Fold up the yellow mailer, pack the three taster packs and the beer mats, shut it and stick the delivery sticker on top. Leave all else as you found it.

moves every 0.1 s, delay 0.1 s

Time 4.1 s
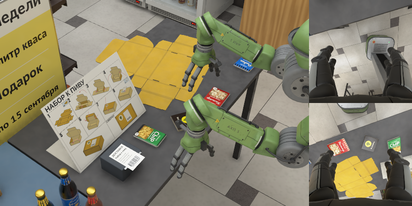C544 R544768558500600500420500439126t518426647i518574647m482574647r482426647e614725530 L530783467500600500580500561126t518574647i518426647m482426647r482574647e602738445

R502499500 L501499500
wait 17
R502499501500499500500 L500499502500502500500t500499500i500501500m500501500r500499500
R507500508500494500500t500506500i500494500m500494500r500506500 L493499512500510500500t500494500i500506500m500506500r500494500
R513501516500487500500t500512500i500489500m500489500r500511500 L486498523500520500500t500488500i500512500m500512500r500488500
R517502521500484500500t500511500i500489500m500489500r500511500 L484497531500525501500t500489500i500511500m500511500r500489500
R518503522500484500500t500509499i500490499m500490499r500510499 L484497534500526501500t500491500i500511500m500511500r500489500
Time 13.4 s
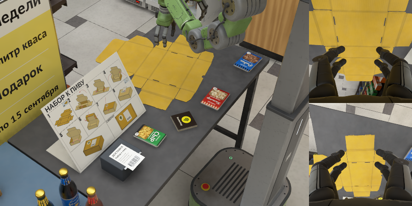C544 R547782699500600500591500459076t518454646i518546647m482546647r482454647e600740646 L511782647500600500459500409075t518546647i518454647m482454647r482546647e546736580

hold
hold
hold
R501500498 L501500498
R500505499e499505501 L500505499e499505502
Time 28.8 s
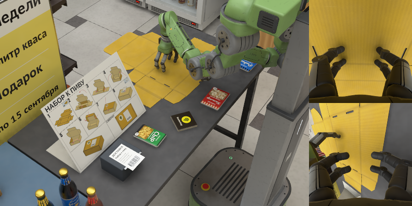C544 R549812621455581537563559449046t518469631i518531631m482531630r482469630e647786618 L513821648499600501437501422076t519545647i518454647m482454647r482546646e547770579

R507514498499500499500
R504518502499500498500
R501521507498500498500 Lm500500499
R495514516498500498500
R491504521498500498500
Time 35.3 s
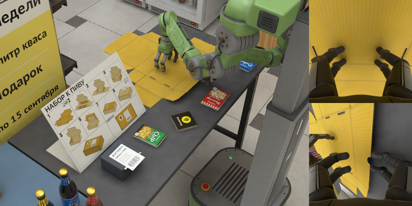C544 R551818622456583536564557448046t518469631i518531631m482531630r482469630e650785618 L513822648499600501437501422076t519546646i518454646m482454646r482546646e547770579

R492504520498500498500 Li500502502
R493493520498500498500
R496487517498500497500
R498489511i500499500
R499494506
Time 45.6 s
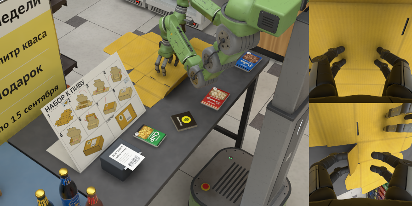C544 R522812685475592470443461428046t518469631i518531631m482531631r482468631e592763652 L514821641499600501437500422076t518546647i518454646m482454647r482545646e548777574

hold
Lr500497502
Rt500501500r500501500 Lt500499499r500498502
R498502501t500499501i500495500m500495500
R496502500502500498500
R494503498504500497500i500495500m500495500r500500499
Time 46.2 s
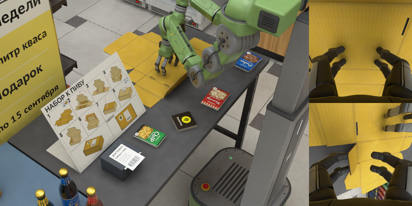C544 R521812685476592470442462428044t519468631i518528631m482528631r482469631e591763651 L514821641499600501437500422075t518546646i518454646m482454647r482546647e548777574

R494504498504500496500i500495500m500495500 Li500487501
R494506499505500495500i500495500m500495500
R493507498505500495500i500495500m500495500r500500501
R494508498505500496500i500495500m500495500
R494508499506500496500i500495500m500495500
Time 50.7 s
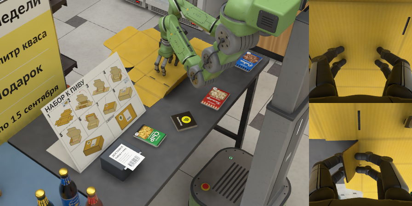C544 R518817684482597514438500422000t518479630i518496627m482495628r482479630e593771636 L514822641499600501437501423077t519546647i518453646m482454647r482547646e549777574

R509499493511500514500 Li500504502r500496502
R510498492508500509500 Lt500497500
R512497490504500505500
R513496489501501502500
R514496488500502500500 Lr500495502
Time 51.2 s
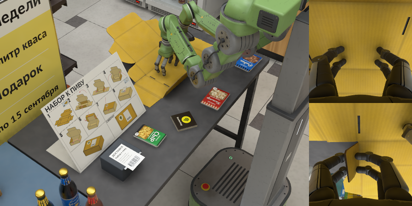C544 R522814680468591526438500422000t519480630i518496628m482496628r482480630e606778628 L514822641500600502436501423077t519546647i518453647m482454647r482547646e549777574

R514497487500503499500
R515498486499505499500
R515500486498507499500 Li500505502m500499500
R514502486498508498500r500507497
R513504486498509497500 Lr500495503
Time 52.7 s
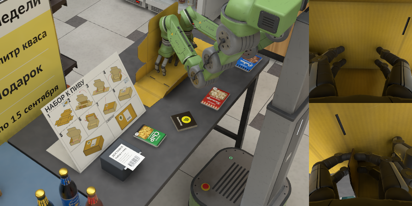C544 R532824668493599511420500440000t519479629i518494626m482498627r482482628e603777627 L514821641499600502436501423076t519546647i518453647m482454647r482547647e549777574

R501520502 Li500506501r500493501
R502516501m500492497
hold
hold
Li500507501
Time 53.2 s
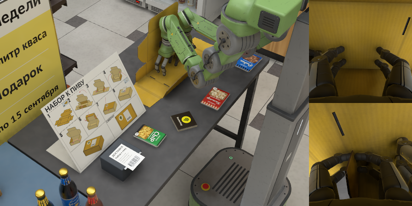C544 R532826668493599510420501440000t518479627i518495626m482499628r482483628e603777628 L514821641499600502436501423076t519546647i518453646m482454647r482547646e549777574

L502515494498500498500t500497499i500506500m500503499r500494500
L500501489498504500500t500492492i500510491m500508491r500490492
L497486481499510503500t500489488i500513488m500512486r500487487
R502513500499501500500 L491477476501517507500t500489486i500511486m500510486r500490486
L488480469501523510500t500493496i500502501m500502501r500499501
L486484466501526512500t500497501i500505501m500505502r500496502
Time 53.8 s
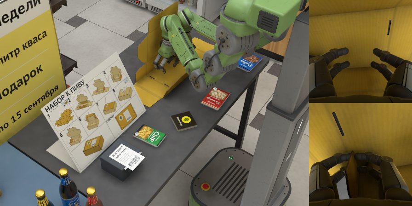C544 R532826668494599509420500440000t518479626i518495626m482499628r482483628e603777628 L512815632492600503423496436048t519532633i518468633m482468633r482532633e552781566

L484485466501526512500t500504503i500502497m500502497r500498497
L480488468501525512500t500502497i500501493m500501493r500499493
L477492471501525512500t500499495i500499496m500499496r500501495
L472496476501526512500t500497497i500501500m500501500r500499500
L467498479501526512500t500499498i500500499m500500499r500500499
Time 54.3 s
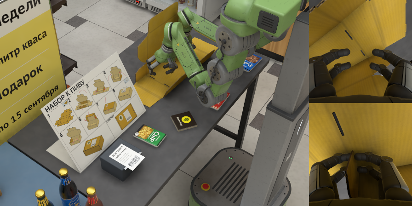C544 R532826668494599509420500440000t518479626i518495626m482499629r482483628e603777628 L501808615475596515405478478046t519532632i518469631m482469631r482531631e557785551

L465501481501525513500t500500501i500503499m500503499r500497499
L464503486501523512500t500500499i500499499m500499499r500501499
L463507500501516508500i500499500
L466510511500507504500t500500499
L477508512500502502500
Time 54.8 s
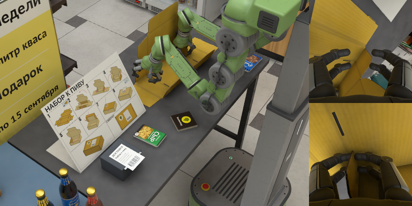C544 R532826668494599509420500440000t518479626i518495626m482498629r482483628e603777628 L482810610466590528409462513045t519531630i518470630m482469630r482531630e555786548

L490503507
L498501503
hold
L499501502
L499501502
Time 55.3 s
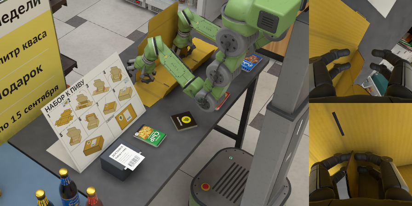C544 R532826668494599509420500440000t518479626i518495626m482498629r482483628e603777628 L478811612466589529409460514045t519531630i518470630m482469630r482531630e554785549

L500503503
L501512507
L503520510500500501500
L506519509
L511515503499501500500
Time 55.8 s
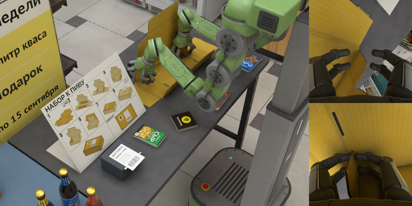C544 R532826668494599509420500440000t518479626i518495626m482498629r482483628e603777628 L479817615465589529409460514045t519531630i518470630m482469630r482531630e555786549

L518510494495505497500
L524507488490511494500
L529507491485517491500
L531510497482520488500
L529509504481522485500r500498500
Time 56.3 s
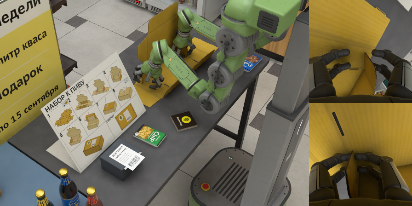C544 R532826668494599509420501440000t518479626i518495626m482498629r482483628e603777628 L492821611478596518411473537046t519531630i518469630m482469630r482533631e556786549

L525507512483521485500
L521504522488516489500r500497500
L520503530494510493500
L518503532497505496500
L512499526
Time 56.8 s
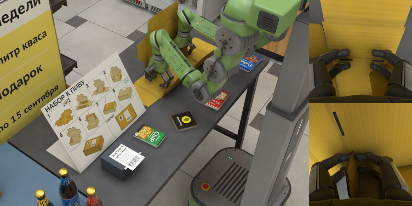C544 R532826669494599509420501440000t518479626i518495626m482498629r482482628e603777628 L505824619499600501423499563046t519531630i518469630m482469630r482530631e550782561

L503491508
L495485492
L492483485r500501500
L492483484
L494486486
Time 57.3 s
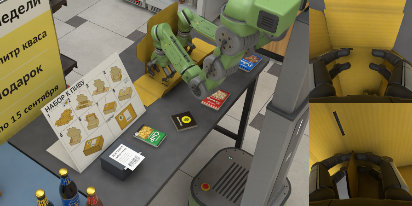C544 R532826669494599509420500440000t518479626i518495626m482498629r482482628e603777628 L505818619500600500423499564046t519531630i518469630m482469630r482530631e549781562

R503513500 L496488490r500502500
L498489490
L498490490r500501500
L498490491
L498490491
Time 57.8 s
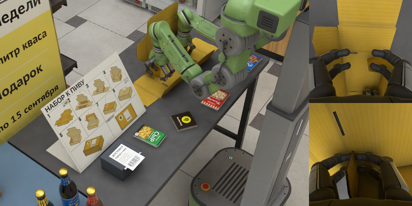C544 R532826669494599509420500440000t518479626i518495626m482498629r482482628e603777628 L503811613500600500423500564046t519531630i518469630m482469630r482531631e550776558

L499490490
L502488479
L507486464
L510490462
L510496469
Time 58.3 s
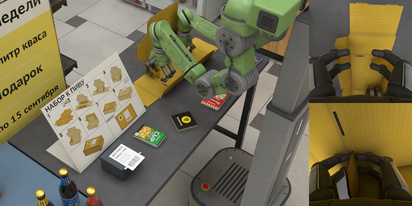C544 R532826669494599509420500440000t518479626i518495626m482498629r482482628e603777628 L505804600500600500423499564046t519531630i518469630m482469630r482531631e557770548

Re504504498 L510499475e518493481
L509501477e518494482
L506506484e513498488
L502513494e506502494
L500517501e503504498
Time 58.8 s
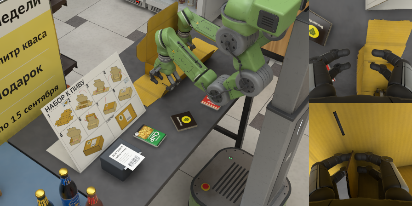C544 R532826669494599509420500440000t518479626i518495626m482498629r482482628e603777628 L509805588500600500423500564046t519531630i518469630m482469630r482531631e564769541

L499517503e502504499
L499522504e502504498
L498529504
L487524512
L472513524
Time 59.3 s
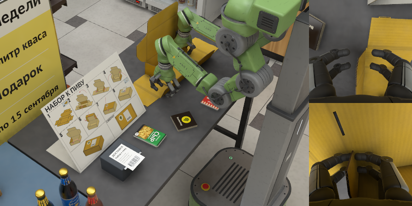C544 R532826669494599509420500440000t518479626i518495626m482498629r482482628e603777628 L509817589500600499423501564046t519531630i518469630m482469630r482531631e563772541

L474504522
L488501511
L498500503
Lm500501500
Lm500502500
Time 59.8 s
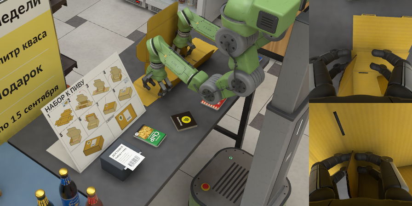C544 R532826669494599509420500440000t518479626i518495626m482498629r482482628e603777628 L501819596500600500423500564046t519531630i518469630m482468630r482531631e557772547

hold
L499500502m500502500
L499501504m500502500
hold
hold
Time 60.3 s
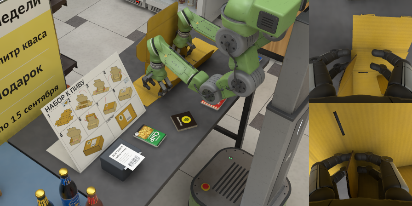C544 R532826669494599509420500440000t518479626i518495626m482498629r482482628e603777628 L501819596500600500423500564046t519531630i518469630m482468631r482531631e557772547

L487504515m500502500
L477508528
L486509534
L503509533m500503499
L515508530
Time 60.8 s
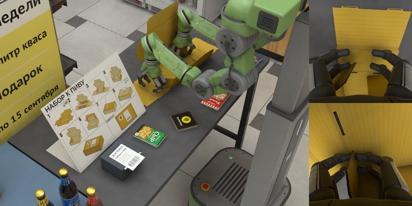C544 R532826669494599509420500440000t518479626i518495626m482498629r482482628e603777628 L495822607500600500423501564046t519531630i518469630m482469631r482531631e549771556

L519506527
L520504526
L520502526m500499500
L520501525
L518501523
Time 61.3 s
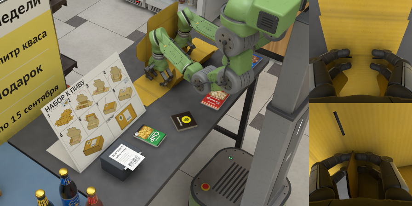C544 R532826669494599509420500440000t518479626i518495626m482498629r482482628e603777628 L505825621500600500423500564046t519531630i518469630m482471630r482531631e551771561

L511499516
L504498507
L496493497m500498501
L490486489
L487478482
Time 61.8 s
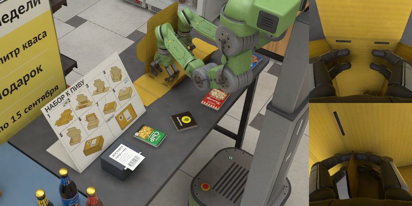C544 R532826669494599509420500440000t518479626i518495626m482498629r482482628e603777628 L508822625500600500423500564046t519531630i518469630m482470631r482531631e551769562

L486470480500498500500
L488464483499487500500m500499500
L491464489499476499500
L496476496499471499500
L499489500499470500500
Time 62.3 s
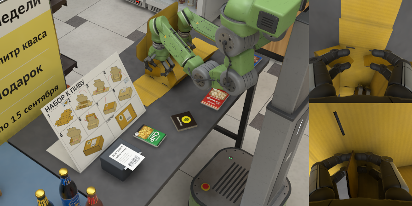C544 R532826669494599509420500440000t518479626i518495626m482498629r482482628e603777628 L502805616500600501410499544046t519531630i518469630m482469631r482531631e550762559

L501496502499470500500m500501499
L501498502500470499500
L501499503500470499500e500496501
L500499503500470500500
L501498503500471500500
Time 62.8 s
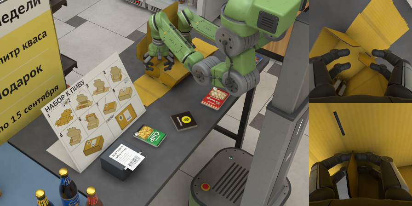C544 R532826669494599509420500440000t518479626i518495626m482498629r482482628e603777628 L503803617500600500401500489046t519531630i518469630m482469630r482531631e550758559

L501499503500471500500
L501499503499470500500
L501499503499470500500
L501499503500472500500
L501499503500475500500
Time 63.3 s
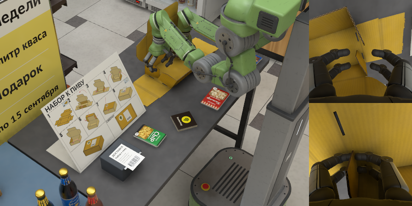C544 R532826669494599509420500440000t518479626i518495626m482498629r482482628e603777628 L504802618500600500422499438046t519531630i518469630m482469630r482531631e550755559

L501499503500483500500
L500500501500492499500
hold
L500501501500500500500
hold
